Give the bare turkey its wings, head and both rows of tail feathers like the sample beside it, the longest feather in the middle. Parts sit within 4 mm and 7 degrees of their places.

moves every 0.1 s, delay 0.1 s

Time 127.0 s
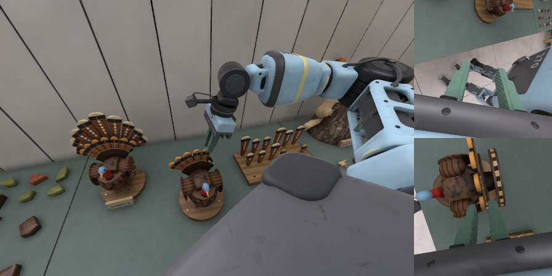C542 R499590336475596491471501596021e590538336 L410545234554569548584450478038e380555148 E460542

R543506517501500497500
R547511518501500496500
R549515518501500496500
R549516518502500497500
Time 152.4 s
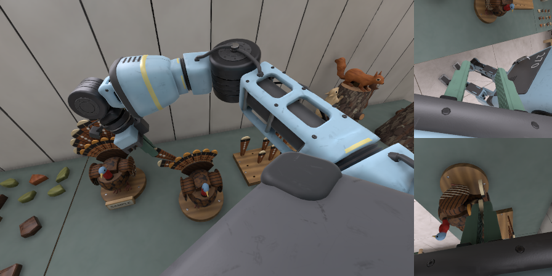C542 R457593333539591512471500596005e512530333 L410545234554569548584450478038e380555148 E460542

R504505501
R503503501
hold
R500500500
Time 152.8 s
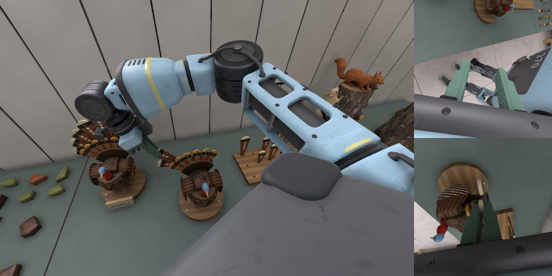C542 R459595334539591512471500596005e513531334 L410545234554569548584450478038e380555148 E460542

hold
R500501500
R504503501
R507506502
R507506502
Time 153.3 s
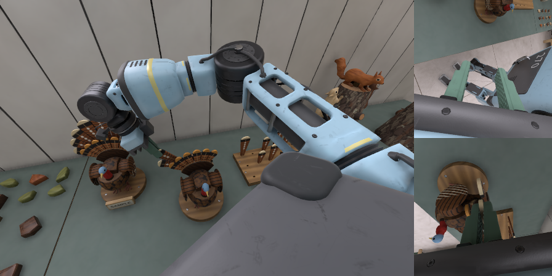C542 R460595334539591512471500596005e514531334 L410545235554569548584450478038e380555148 E460542

R505505501500500500512
R503503501
hold
R500500500
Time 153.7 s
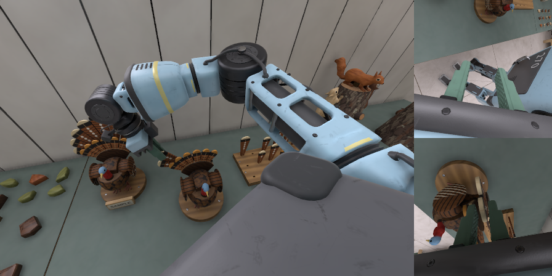C542 R462597334539591512471500596017e516532336 L410545234554569548584450478038e380555148 E460542

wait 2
R497494499
R495489499
R496485499
R501484500499500501504
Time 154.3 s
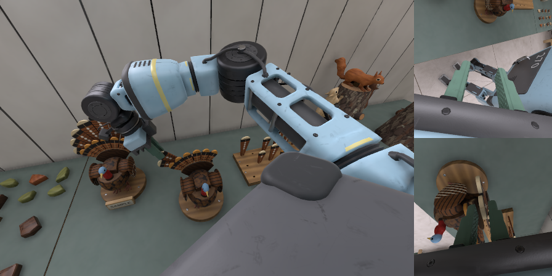C542 R461595334539591512471500596017e515531335 L410545234554569548584450478038e380555148 E460542

R513485504499500503500
R527488509499500505505e535489512
R540491513498500506500e551490515
R547493515498500507500e561496515
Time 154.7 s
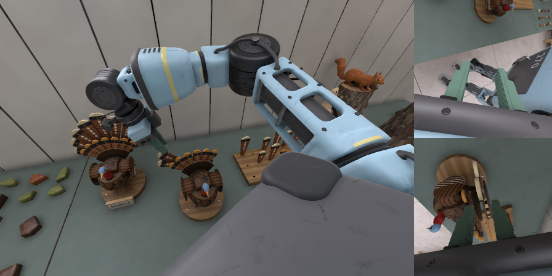C542 R468588336534593510471500596026e529526339 L410545234554569548584450478038e380555148 E460542

R550495516498500508500e566501512
R551497516498500508500e568505507
R551499515497500508500e566506501
R550500515497500507500
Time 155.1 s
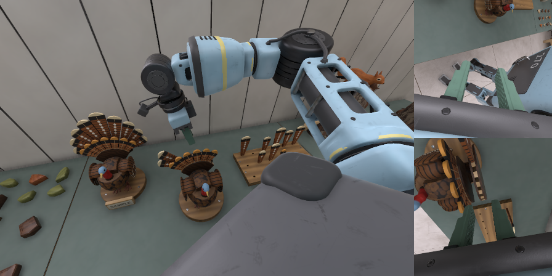C542 R490586343523597507471500596026e558527343 L410545234554569548584450478038e380555148 E460542

R550502515498500507500
R550505515498500507500
R550508515498500507500
R550510515498501507500
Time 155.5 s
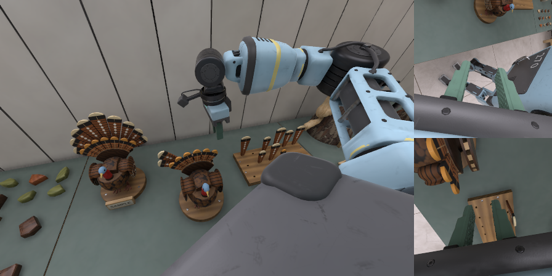C542 R509587349513599504471500596026e579533340 L410545234554569548584450478038e380555148 E460542

R550512515498501507500
R549515515498500508500
R548517514498500507500
R547519514498500507500
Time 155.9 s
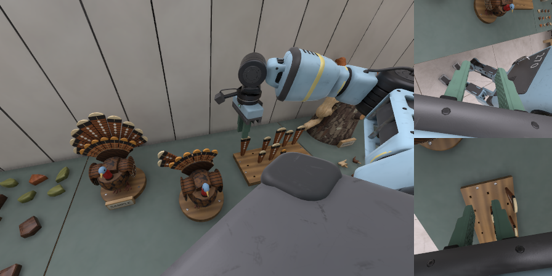C542 R533593357500600500471500596026e606545326 L410545234554569548584450478038e380555148 E460542

R547520514498500507500
R547521514498500507500
R546521514498500507500e520515472
R544522513498500506500e516514477
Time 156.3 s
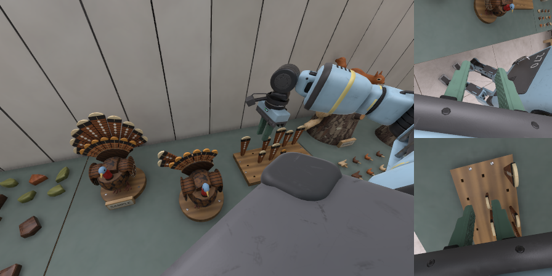C542 R553602363489599496471500596026e619551313 L410545234554569548584450478038e380555148 E460542

R537521511499500505500
R529521509499500504500
R519521506499500503500
R509520503500500502500
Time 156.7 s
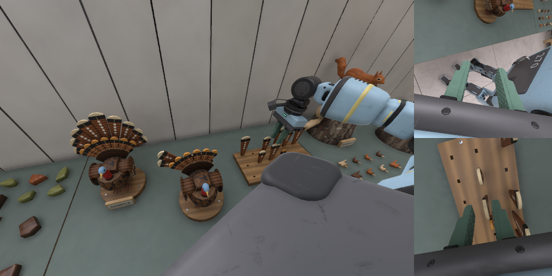C542 R568611368481598494471501596026e622554308 L410545234554569548584450478038e380555148 E460542

R502518501
R498516500
R497510500
R499504500
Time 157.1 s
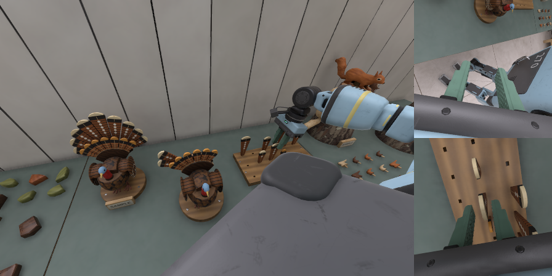C542 R569619368480598494471500596026e622554308 L410545234554569548584450478038e380555148 E460542

hold
hold
hold
R499500500500500500474
hold
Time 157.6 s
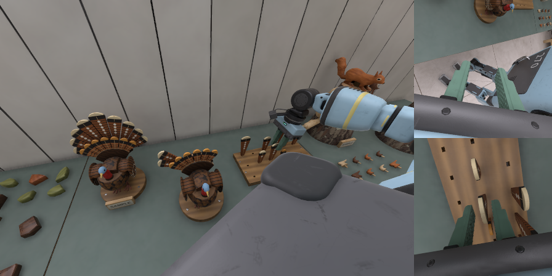C542 R569619368480598494471500596021e622554308 L410545234554569548584450478038e380555148 E460542

R500500500
hold
hold
hold
R500497500
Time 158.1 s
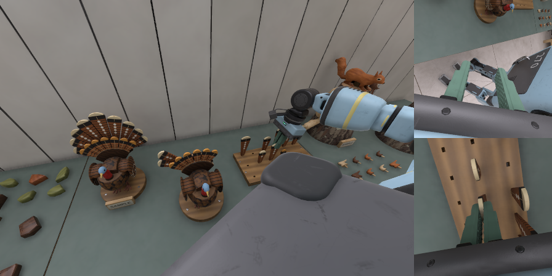C542 R569619368480598494471500596005e622554308 L411545234554569548584450478038e380555148 E460542

R500491500
R499481499
R498469499e501503497
R493460498500500499500e499501502
